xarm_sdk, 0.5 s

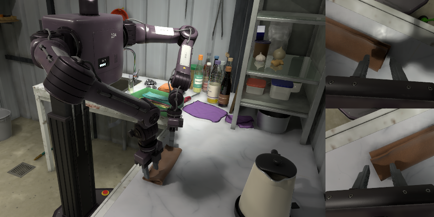R 398 -105 49, 2 19 -98, 20 96 19, 44. L 380 128 49, 5 -19 -98, -35 92 -20, 44. Camera 753 -802 676, -38 83 -42, 90 44 5
right.set_servo_cartesian([398.5, -104.9, 49.4, 168.9, -0.9, 168.3])
right.set_gripper_position(339)
left.set_servo_cartesian([379.7, 127.9, 48.9, -168.6, -1.0, -159.5])
left.set_gripper_position(339)

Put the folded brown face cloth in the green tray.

right.set_servo_cartesian([409.8, -109.7, 48.5, 167.6, 0.2, 184.3])
left.set_servo_cartesian([388.8, 134.8, 48.3, -167.7, 0.0, -175.5])
